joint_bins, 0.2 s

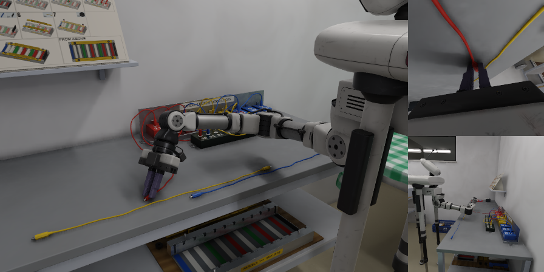R joints 11 80 -81 102 99 -71 149, 571 430 17, -28 50 -82, -87 -49 0, 12. Torso joints 574. Base. Camera -209 723 511, 79 -49 -36, -52 -85 0

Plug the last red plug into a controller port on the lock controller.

128 128 128 128 128 128 128 0 128 128 128 128
